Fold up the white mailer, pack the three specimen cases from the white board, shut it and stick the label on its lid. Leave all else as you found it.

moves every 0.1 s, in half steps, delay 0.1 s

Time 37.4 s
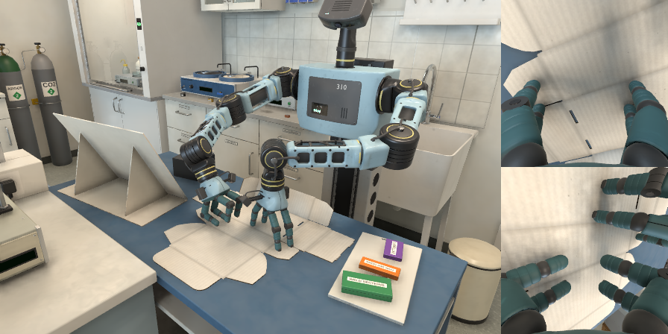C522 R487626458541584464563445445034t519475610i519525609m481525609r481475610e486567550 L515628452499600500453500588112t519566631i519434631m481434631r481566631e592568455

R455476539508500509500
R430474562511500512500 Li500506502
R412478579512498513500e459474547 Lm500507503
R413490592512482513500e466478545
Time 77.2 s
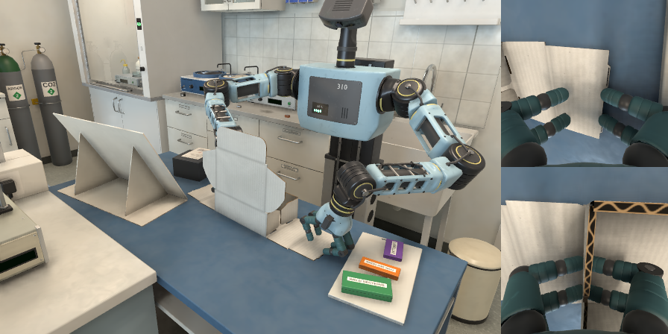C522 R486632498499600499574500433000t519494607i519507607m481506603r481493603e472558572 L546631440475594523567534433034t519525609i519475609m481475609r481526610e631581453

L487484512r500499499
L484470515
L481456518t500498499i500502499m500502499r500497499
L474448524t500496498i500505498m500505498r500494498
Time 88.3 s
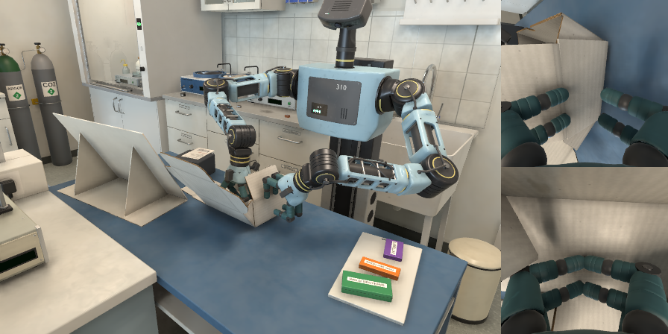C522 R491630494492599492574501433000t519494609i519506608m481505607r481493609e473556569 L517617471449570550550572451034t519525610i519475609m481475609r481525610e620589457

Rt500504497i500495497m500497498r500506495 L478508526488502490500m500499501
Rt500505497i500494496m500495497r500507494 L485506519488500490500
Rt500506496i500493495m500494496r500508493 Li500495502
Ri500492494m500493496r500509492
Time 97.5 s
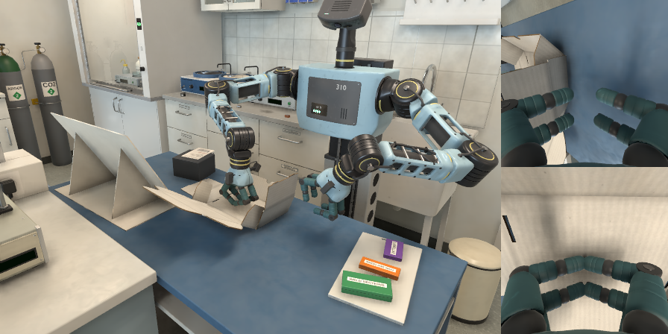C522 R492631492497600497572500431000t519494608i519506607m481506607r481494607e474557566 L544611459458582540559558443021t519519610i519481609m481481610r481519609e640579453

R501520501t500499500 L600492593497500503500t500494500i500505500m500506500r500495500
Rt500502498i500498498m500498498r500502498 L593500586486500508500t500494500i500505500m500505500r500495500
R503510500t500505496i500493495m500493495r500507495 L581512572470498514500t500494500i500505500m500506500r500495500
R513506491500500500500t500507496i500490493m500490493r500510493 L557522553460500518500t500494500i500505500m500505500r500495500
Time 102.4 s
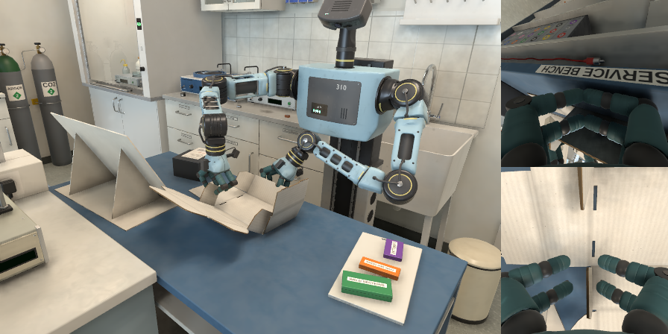C522 R476622498500600500568500427029t519477609i519522609m481522609r481478609e471554574 L515630520436577498546535418000t519504607i519493608m481495608r481506608e610607478

Lt500499500i500503498m500503497r500497498
Rt500505500i500495500m500495500r500505500 Lt500501501i500499500m500499499r500500499
Rt500505500i500495500m500495500r500505500 Lt500502501r500501499
Rt500505500i500495500m500495500r500505500
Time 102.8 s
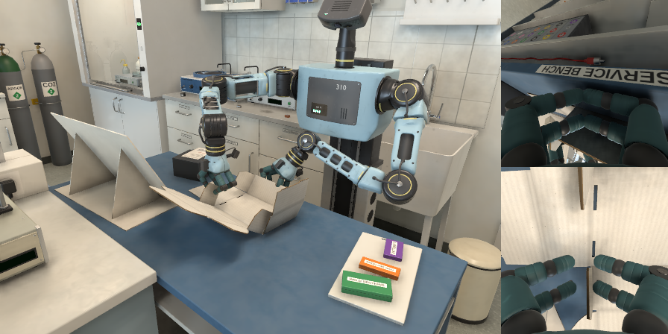C522 R476622498500600500568500427019t519483609i519517609m481517609r481483609e471554574 L515630520436577497546535418000t519505607i519492608m481494608r481507608e610607478

Rt500505500i500495500m500495500r500505500 Lt500499499i500504497m500504497r500497497
Rt500505500i500495500m500495500r500505500 Lt500497498i500507495m500507495r500493495
Rt500505500i500495500m500495500r500505500 Lt500497498i500507495m500507495r500493495
Rt500505500i500495500m500495500r500505500 Lt500499499i500504497m500504497r500495497
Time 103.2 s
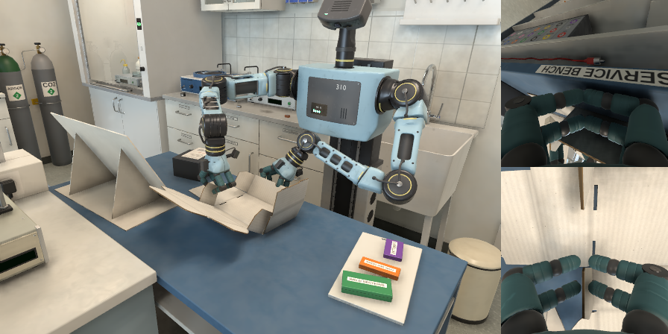C522 R476622498500600500568500427006t519489609i519511609m481512609r481489609e471554574 L515630520436577497546535418000t519505606i519493607m481495607r481506607e610607478

Rt500505500i500495500m500495500r500505500 Lt500502501i500499500m500499500r500501500
R504500502t500504500i500495500m500497500r500505500 Lt500503502i500498501r500501501
R510502507t500500499i500498498m500498498r500502498 Lr500501501
R515506513 Lt500499500i500503498m500503498r500497498
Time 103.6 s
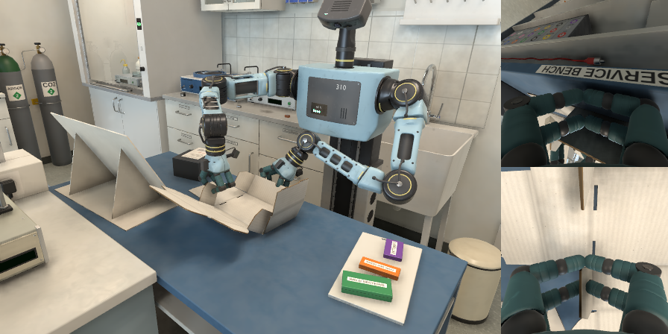C522 R476622498500600500568500427000t519494609i519507610m481508610r481492610e471554574 L515630520436577497546535418000t519505606i519492607m481493607r481507607e610607478

R522510518 Lt500497498i500507495m500506495r500494495
R525512521m500498498 Li500507495m500507495r500493495
R529516522t500502498i500496497m500495496r500505496 Lt500499499i500504497m500504497r500496497
R529520522t500505496i500493494m500492494r500508494 Lt500502502i500499501m500499501r500501501
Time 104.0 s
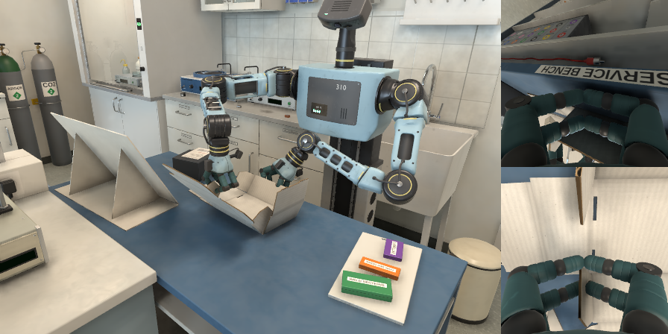C522 R479623501500600500568500427000t519493608i519507608m481508608r481492608e470555576 L515630520436577498546535418000t519505606i519493607m481495606r481506606e610607478

R528522521t500504498i500495496m500493496r500507496 Lt500503502i500498501m500498501r500502501
R525524518t500500501i500501500m500499500r500501500
R522528515t500499501 Lt500501500i500502498m500503498r500498498
R517528512 Lt500498498i500506495m500506495r500494495
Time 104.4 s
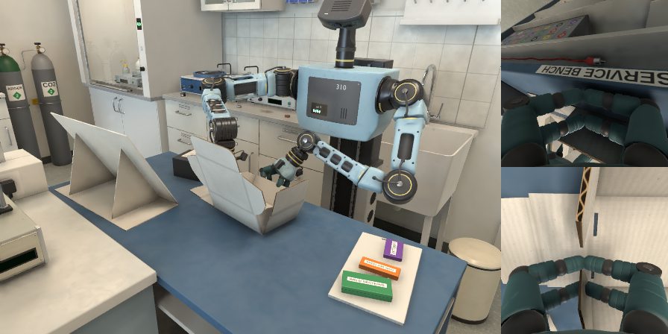C522 R483627504499600500568500427000t519494608i519507608m481507607r481492608e470556578 L515630520436577498546535418000t519506606i519491608m481493608r481508607e610607478

R511520509m500499500 Lt500497498i500507494m500507494r500493495
Rt500501499i500498499m500498499r500503498 Li500505496m500505496
Rt500503498i500494497m500494497r500506496 Lt500501502i500501500m500501500r500499500
Rt500505496i500492494m500492495r500508494 Lt500503503i500497502m500498502r500503502
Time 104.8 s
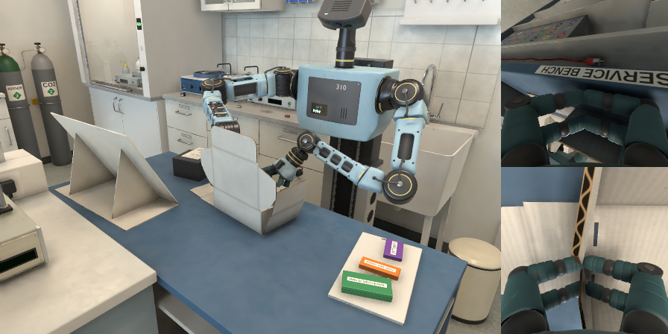C522 R484629505500600500568500427000t519493608i519507608m481507607r481492608e470557578 L515630520436577497546535418000t519505605i519493606m481494606r481506606e610607478

Rt500503498i500495496m500494497r500506496 Lm500498501
Rt500500501i500501500m500499500r500501499 Lt500502502i500500499m500500499r500500499
Rt500499501i500502501m500500501r500501500 L500502500t500499499i500505496m500505496r500495496
R503504500 L493496507500504500500t500498498i500507495m500508495r500492495
R503508500m500499500 L483490513500506500500m500507496
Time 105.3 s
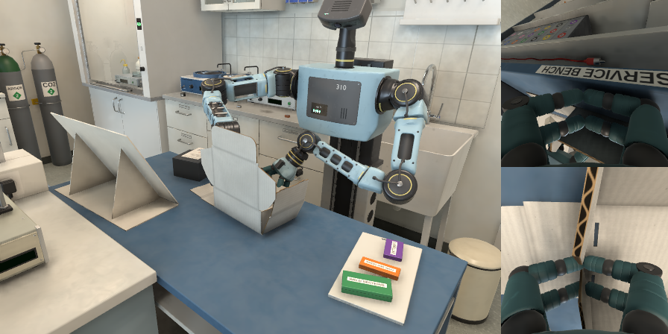C522 R484629505500600500568500427000t519493608i519507608m481507607r481492608e470557578 L515630520436577498546535418000t518505606i519492606m481494606r481507606e610607478

R504512502t500502499i500496498m500496498r500505498 L475482515t500499500i500503498m500504498r500496498
R504512502t500505497i500493495m500492495r500508495 L474480508t500502502i500498501m500499501r500501501
Rt500505497i500492495r500508495 L479478501t500503502i500497502m500498501r500502501
R503506500t500501499i500498498m500496498r500504498 L482480492
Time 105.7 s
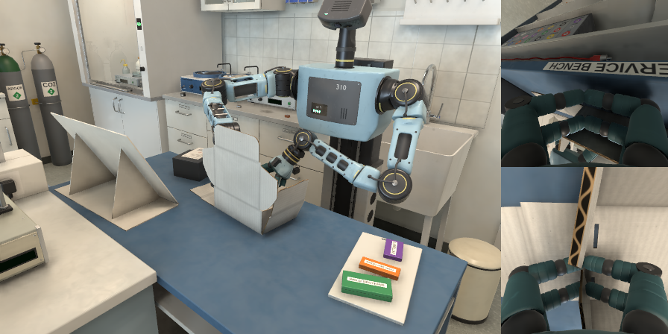C522 R484631505500600500568500427000t519494608i519506607m481507607r481493607e470558578 L512628522436577499544535417000t518506606i519493606m481494607r481507607e606607479

Rt500498500i500501500m500500501r500501500 L483482488t500499500i500501500m500501499r500499499
Ri500502500 L485484487t500495498i500506497m500505497r500495497
Rt500499500i500501500r500501500 L485486487t500493497i500509495m500507495r500493495
Rt500501499i500499499m500497499r500502499 L485488487
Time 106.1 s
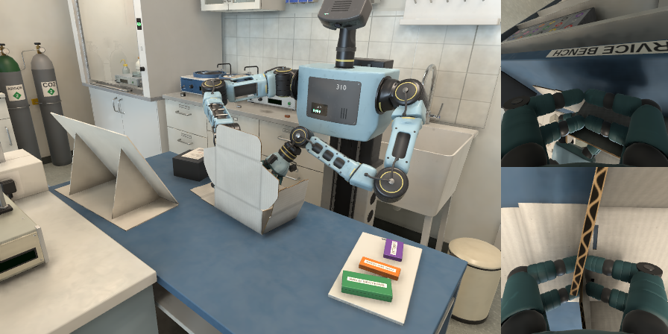C522 R485631505500600500568500427000t519492608i519507608m481508608r481492607e470558578 L509625521436577499544535417000t518506607i519492607m481494607r481507607e603606478

Rt500504498i500495497m500494496r500506497 Lt500499500i500502499m500501499r500498499
Rt500506496i500492495m500491494r500508495 L495496494t500501501i500499501m500498501r500502501
Rt500505497m500492495 Lt500501501m500498501
L499500499500502500500t500501500i500499500
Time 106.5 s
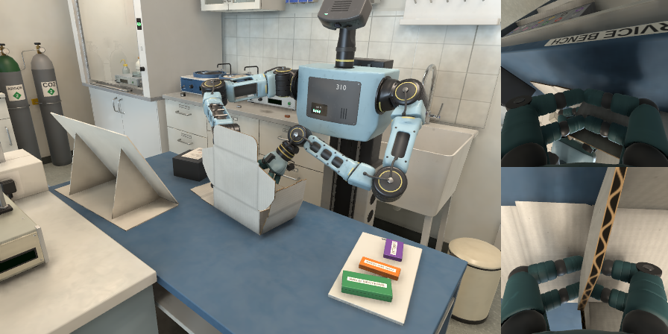C522 R484631505500600500568500427000t519494607i519505607m481507607r481493607e470558578 L507624519436577499544535417000t519505608i519493607m481494607r481507606e602605478

L500500500
Lt500499499i500502498m500501499r500499500
R504502502499500499500 Lt500496498i500506496m500505497r500496498
R503498500490500490500 L506502503t500495496i500508494m500507494r500493496
R501496499481502482500e493502537 L511504509t500497498i500505497m500505497r500496498
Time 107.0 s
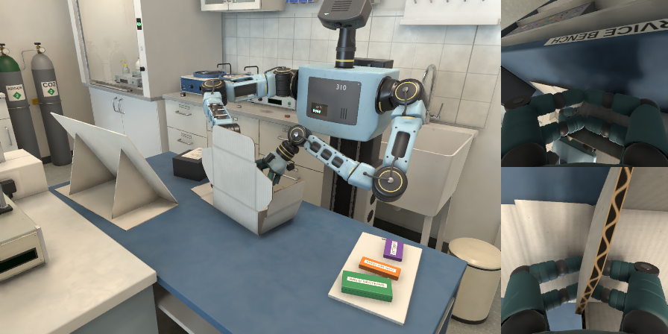C522 R485631505500600500568500427000t519495607i519504606m481507607r481493607e470558578 L507624519436577499543535417000t519506607i519493607m481493607r481507606e602605478

R501496499473502473500 L515506513t500501501i500499501m500499501r500501502
R500496497469502472500 L516506515m500498501r500502502
R500496497467502470500i500496497 L514504512i500499501
R502500496467502470500
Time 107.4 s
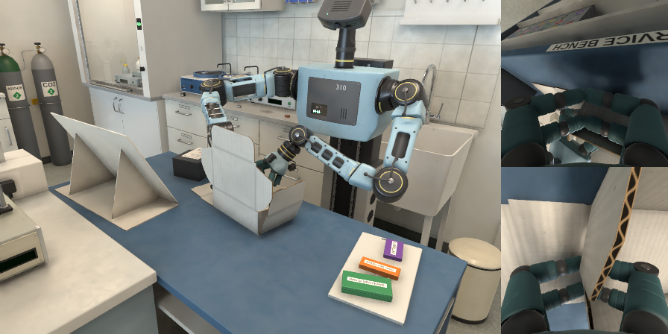C522 R485631505511599488567483427000t519495607i519503606m481507608r481494607e469559585 L508625520436577500543535417000t519506608i519492608m481493607r481507607e603606478

R502500496466500469500 Lt500498498i500503497m500504498r500496498
R500502497467500470500 L503500500t500496496i500507494m500508495r500492495
R499506499477500478500m500491493 Lt500495496m500508495
R500510500 Lt500499500i500502499m500503499r500498499
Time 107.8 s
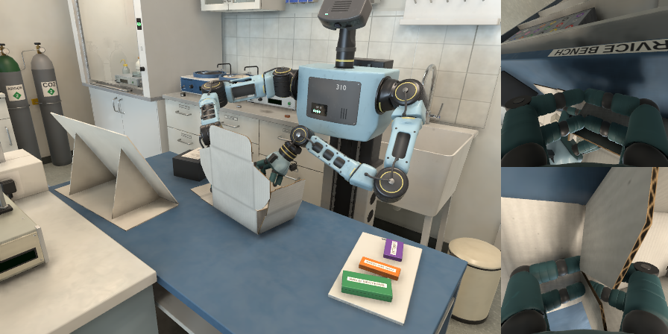C522 R486630504527592471562461432000t519495607i519504606m481508609r481493607e469562594 L509625521436577500543535417000t519505607i519493606m481494607r481506607e603606478

R501510499 Lt500501502i500498502m500499501r500501501
Lt500501501r500501501
R501506499 Lt500501500m500499500
Lt500499499i500502499m500501499r500499499
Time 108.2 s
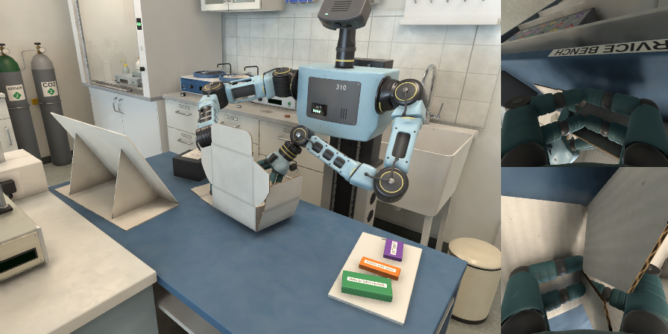C522 R485631504531589466560454435000t519494608i519505606m481509609r481494606e469564597 L509625521436577500543535417000t519506608i519492608m481493608r481507608e603606478

Rt500501499i500499500m500494496r500503500 Lt500497497i500505496m500505496r500495496
Rt500498500i500503501m500497498r500500501 Lt500495496i500507494m500508494r500493494
Rr500500502 Lt500497497i500505496m500505496r500495496
Lt500501501i500499501m500499501r500501501
Rt500501500i500499500m500495497r500501501 L503500497i500498501
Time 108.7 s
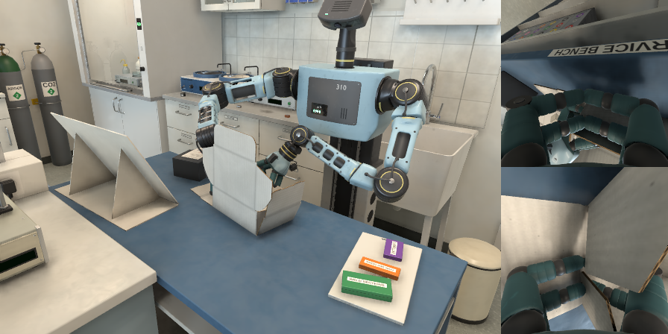C522 R485631504531589465560453435000t519492608i519507607m481510610r481494606e469564597 L509625521436577500543535417000t519505607i519494606m481495607r481506607e603606478

Rt500504498i500495497m500491494r500505498 Lt500501501m500499501r500501501
Rt500505496i500493495m500489492r500507496
Lt500498498i500503498m500503497r500497497
Rt500504497 Lt500496496i500507495m500507494r500493494
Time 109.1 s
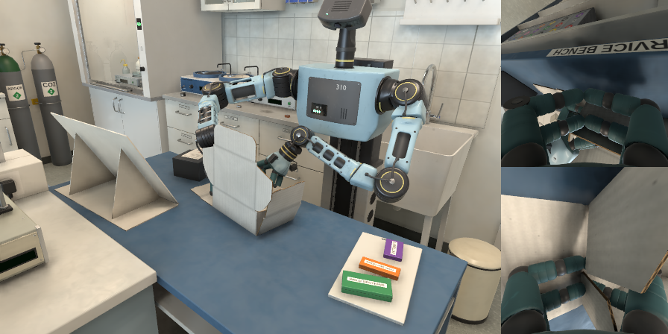C522 R485632504531589466560454435000t519493607i519505606m481510609r481494606e469564597 L510625521436577500543535417000t519507608i519491607m481493608r481508608e604606478

Rt500504498i500495497 Lt500495497i500507495
Lt500497498i500504497m500504497r500496497
Lt500501501i500499501m500499501r500501501
R503502500502500496500 Lt500502501i500498501m500498501r500502501
R501502501508500488500
R501502501515500481500
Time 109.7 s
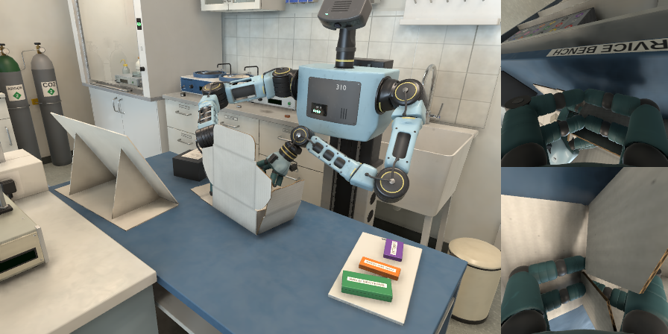C522 R485632504531589466560454434000t519494607i519505606m481510609r481494606e469564596 L510625521436577500543535417000t519506607i519492607m481493607r481507607e604606478

R500502503518500475500 Lt500498499i500503498m500504498r500496498
R501502501515502478500 Lt500495497i500507495m500508495r500492495
R503504503510502485500 Lt500495497i500508495m500508495r500492495
Lt500497498i500504497m500505497r500495497
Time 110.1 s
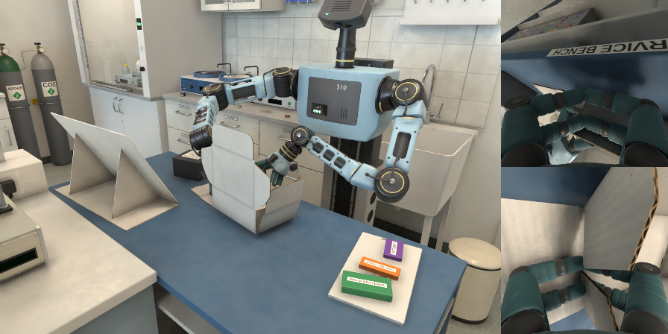C522 R485631504540587473555453431000t519494607i519505606m481510609r481494606e469565593 L510625521436577500543535417000t519506607i519493606m481494607r481506607e604606478

Lt500501501i500499501m500499501r500501501
Li500498502
Lt500501501m500499500r500501500
Rt500501500i500498500m500494496r500502500
R503508503t500498501i500502501m500497498r500499501 Lt500498498i500504497m500504497r500496497
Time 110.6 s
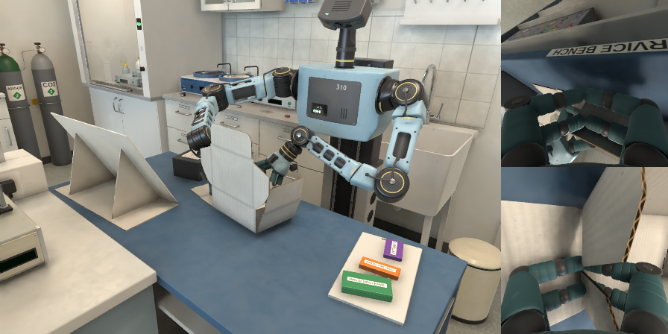C522 R485631504542587475554453430000t519494607i519505606m481510609r481494606e469565592 L510625521436577500543535417000t519506608i519492608m481493608r481508608e604606478

R503510503 Lt500495496i500507494m500507494r500493494
Rt500498500i500502501r500499502 Li500507495m500507495r500493495
Rt500497500i500504501m500500499r500496502 Lt500499500i500502499m500502499r500498499
Rt500494501i500507501m500503499r500493503 Lt500501501i500498501m500498501r500502501
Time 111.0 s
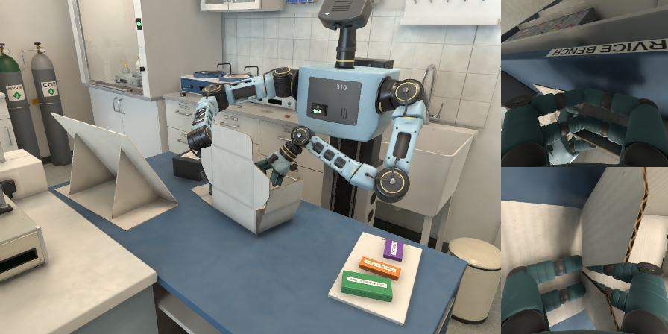C522 R485631504542587475554454430000t519491608i519508608m481510610r481494606e469565592 L510625521436577500543535417000t519505607i519494606m481495606r481506606e604606478

Rt500494501i500507501m500504499r500492503 Lt500501501i500498501
R500510503i500504501m500504500r500492503
Rt500499500m500503500r500491503 Lt500499499i500501499m500501499r500499499
Rr500491504 L497498494500504500500t500497498i500505497m500506497r500494497
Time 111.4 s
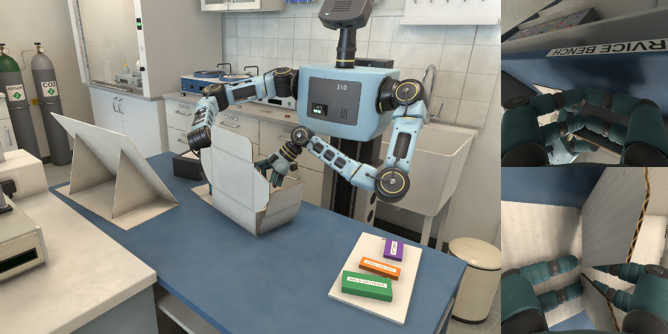C522 R486631504542587475554454429013t519485609i519514609m481515609r481491606e469565592 L510625520436577500543535417000t519506608i519492607m481493607r481508607e604606478

Rr500490504 L491496481500510500500t500495497i500508495m500508495r500492495
R501510504r500490505 L485494475500512500500t500497498i500505497m500506497r500494497
Rr500489506 L484494477t500501501i500499501m500500501r500500501
Rr500489506 L484494482t500502501i500498501m500499501r500501501
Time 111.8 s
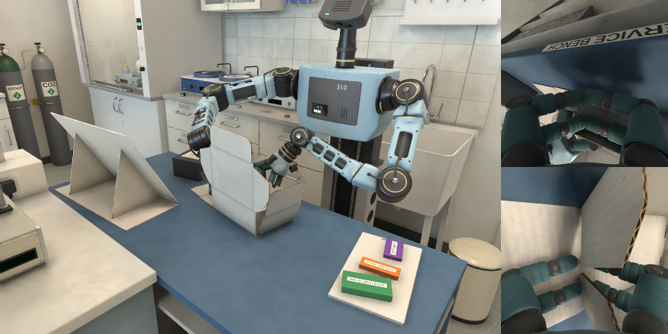C522 R486631504542587475554454429012t519486609i519514609m481516609r481489606e469565592 L509625518436577502540535415000t519505607i519493606m481495607r481506607e604605476

Rm500499500r500488507 L485494487m500499500
L486494491
Rr500487508 Lt500497498i500504498m500504497r500497497
Rm500499500r500486508 Lt500494496i500508495m500507494r500493494
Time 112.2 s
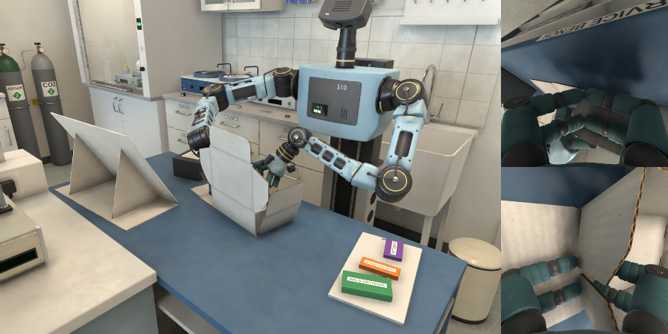C522 R486631504542587475554454430012t519486609i519514609m481515609r481488606e469565592 L506624516436577503538535415000t519507608i519492607m481493608r481507608e603604475

Rm500499500 Lt500494496m500507494
Rr500485509 Lt500498499i500503499m500502499r500498499
Rm500499500r500485509 Lt500501501i500499501m500499501r500502501
Rr500484510 Lm500498501
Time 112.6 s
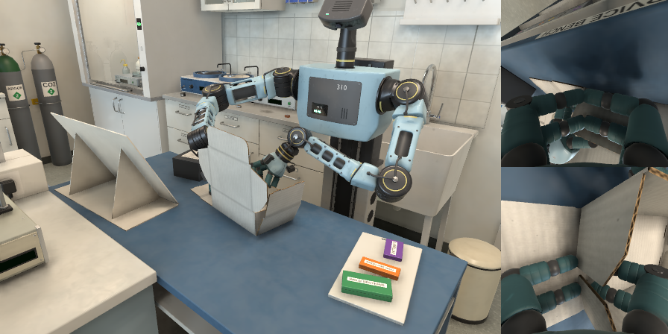C522 R486631504542587474554453430012t519486609i519514609m481515609r481488606e469565592 L506624516436577503538535415000t519505608i519493607m481494607r481506607e603603475

Rt500505500i500495500r500499505
Rr500502503
Rt500505500i500495500m500501500r500498503 Lm500501500
Rt500505500i500495500 Lt500497498i500504497m500505497r500495498
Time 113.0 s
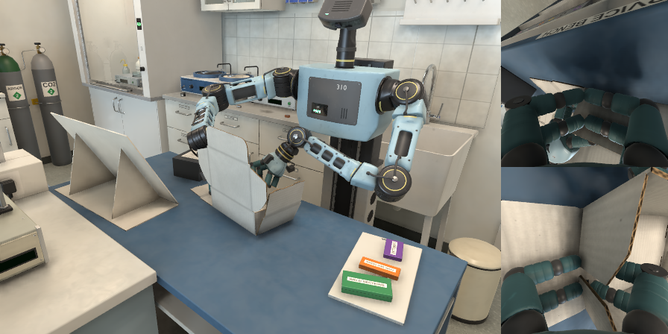C522 R485631504542587474554454429005t519490609i519510609m481514609r481491607e469565592 L506623516436577503538535415000t519506608i519492608m481492608r481508607e603603475

Rt500501500i500499500m500499500r500498502 Lt500494495i500509493m500509493r500491494
Rt500502497i500496496m500494497r500502500 Lt500495496i500508494m500508494r500492495
Rt500502497i500495495r500503500 L513500502503500497500t500499499i500502499m500502499r500498499
R504508502 L535502503505500493500t500501501i500498501m500499501r500502501
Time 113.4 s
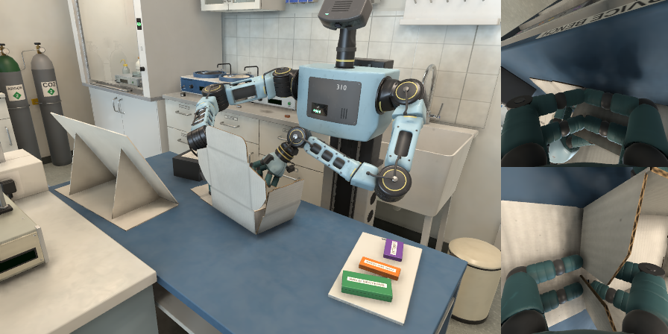C522 R485631504542587475554454429002t519491609i519509609m481512608r481491607e469565592 L506623516436577503538535415000t519505607i519494607m481494607r481506606e603603475

R504506502m500499499 L564502493512500486500t500503501i500496501m500497501r500504501
Rt500503498i500495496m500499500r500503499 L590502474516500479500t500511502i500490502m500490502r500510502
Ri500494496r500504498 L602498449521500475500t500518502i500483502m500482502r500517502e581478452
L603496426521500472500t500519501i500483502m500482502r500517502
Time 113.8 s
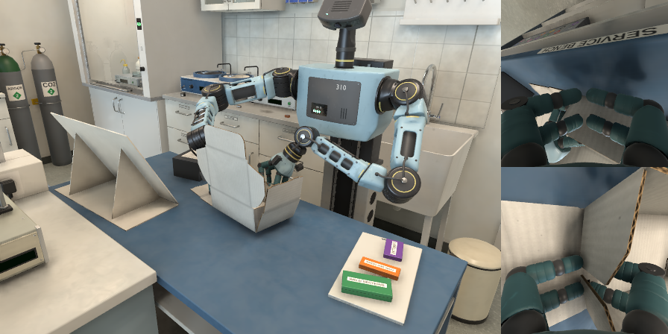C522 R485631504542587475554454429001t519491608i519509609m481511607r481492607e469565592 L516624514442581508541538417009t519512609i519487609m481488609r481512608e608604473

Rt500504497i500493495m500497499r500505497 L598494409521500472500t500512500
L593492397521500475500t500504500i500495500m500495500
Rt500505497i500492494m500496498r500505496 L590490392521502478500t500501500r500502500
L589486390519502482500
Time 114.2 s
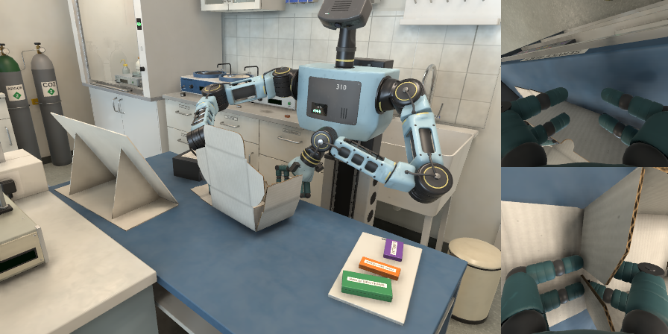C522 R485631504542587475553454429001t519491608i519508609m481510607r481492607e469565592 L531623500454587518547541421035t519526610i519474610m481474610r481526610e623598464

Rt500505496i500491492m500496497r500506495 L585484389519502485500i500500499r500500499
L584482387519502491500t500500499
Rt500506496i500490492m500496497r500507495 L567480384521502494500
L543476376523502498500m500501499
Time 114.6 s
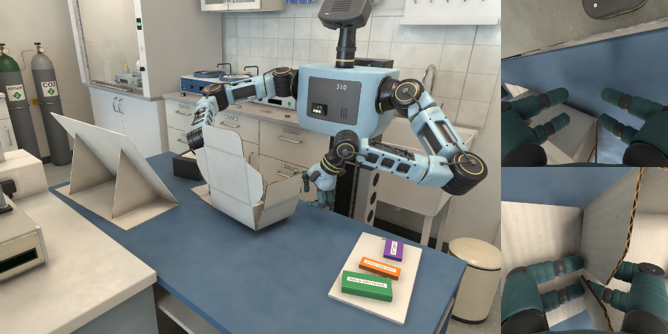C522 R485631504542587475553454429000t519492608i519508608m481509607r481493606e469565592 L545621483460588527549545425034t519525609i519475609m481474610r481525609e639588459

L506470377524502499500
L466468381525502501500t500500501r500500501
L435468391527502502500
L416468398525500504500
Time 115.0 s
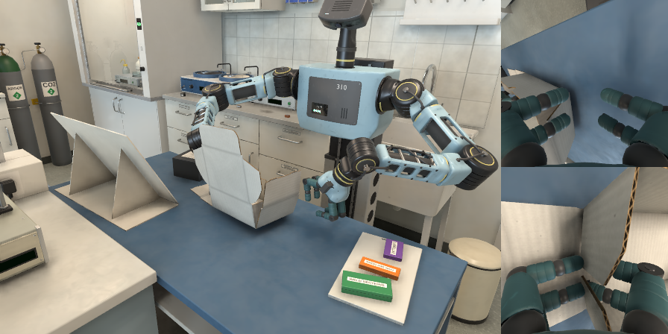C522 R485631504542587475553454429000t519492608i519508608m481509607r481493605e469565592 L547617466461584538548553431034t519525609i519475609m481475609r481525609e642583456

L417470411523500504500i500500501
L430476431517500503500
L449484454511500503500
Rt500506496i500490491m500496498r500507495 L471490475
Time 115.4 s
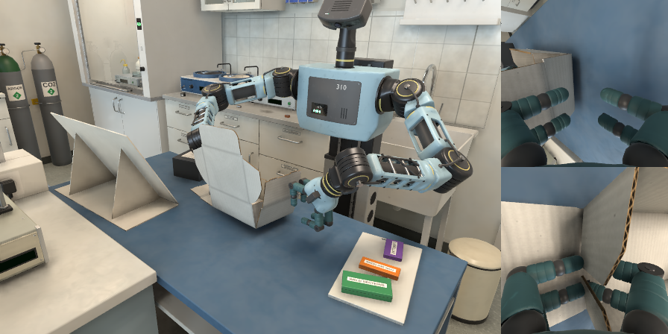C522 R485631504542587475553454429000t519492608i519508608m481509607r481493605e469565592 L533612450460577550547564439034t519525610i519475610m481475609r481525610e625584454

hold
hold
hold
hold
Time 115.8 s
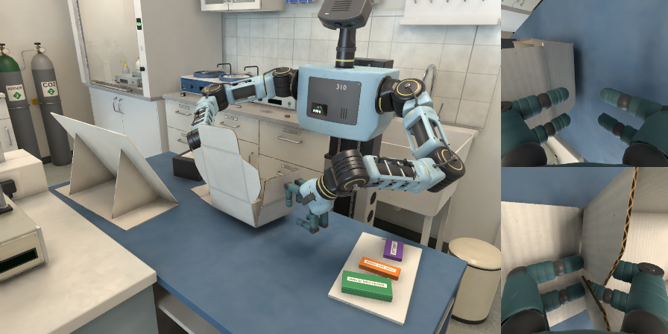C522 R485631504542587475553454429000t519492608i519508608m481509607r481494605e469565592 L530611448460576551546565440034t519525610i519475610m481475609r481525610e620583453

R503506500507498507500
R501504501515498519500e498484474
R501502501522496529500 L501500501
R500498503524498535500
R498496504525498539500
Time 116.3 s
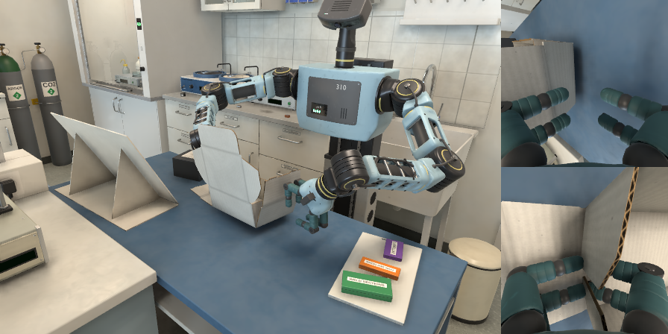C522 R485631504535592481557463427000t519492608i519507607m481509607r481495604e469563590 L530612448460576551546565440034t519525610i519475610m481475609r481525610e620583453

R498496504525498539500
R497496503525498539500
R498496504524498538500t500503498i500494497m500499501r500502500
R497496503519498529500r500502499
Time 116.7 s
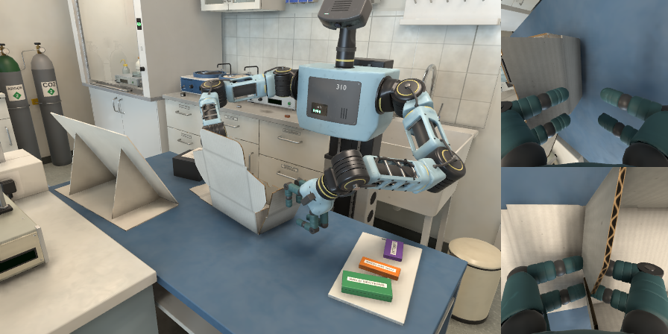C522 R484631505518598493563483424000t519493607i519507606m481509607r481495605e469559582 L530612448460576551546565440034t519525610i519475610m481475609r481525610e621583453

Ri500495497m500499500
Rm500498499
R500500503500500503500
hold
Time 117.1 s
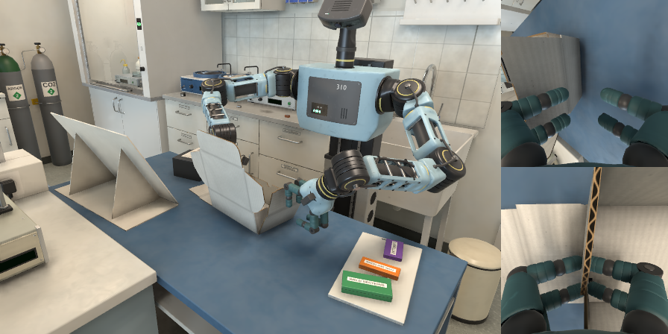C522 R484631505503600503565500424000t519492608i519507607m481510608r481494606e470557578 L531612448460576551546565440034t519525610i519475610m481475609r481525610e621583453

hold
hold
R501502501501500499500 L498496524500496500500
R501504501503500497500 L493492545500492500500
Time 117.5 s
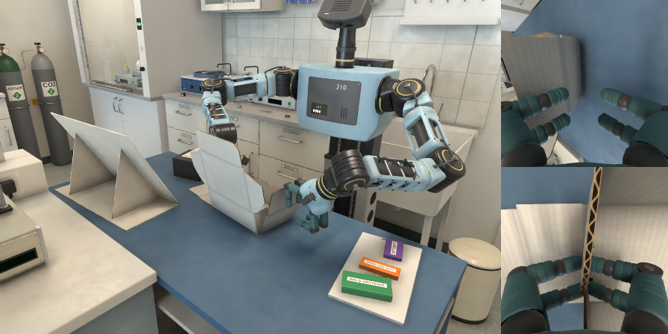C522 R483631505503600502565500424000t519492608i519507607m481510608r481494606e470557578 L530612448460576551546565440034t519525610i519475610m481475609r481525610e621583453

R501506501504500496500 L481486556499492499500
R503508503503500494500t500505496m500497498r500504496 L471484557497494497500
Ri500494496m500496497r500505496 L464484552
Rt500506496i500493496m500495497r500505496 L460486551
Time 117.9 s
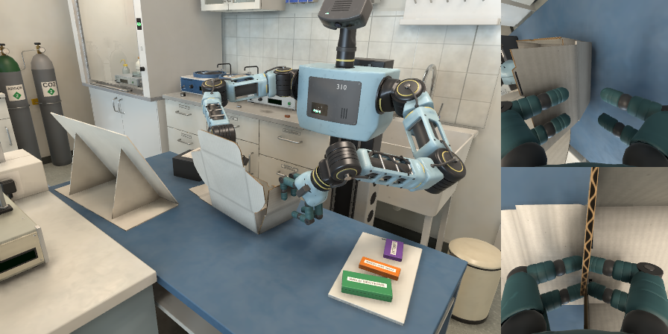C522 R484631505505600504565500424000t519492608i519506606m481510607r481495605e470558577 L527610456458577549549564441034t519525610i519475610m481475609r481525610e621584454

R500506503501500499500 L461492549
R500504503t500506496 L463498548
L464506544
L470514538
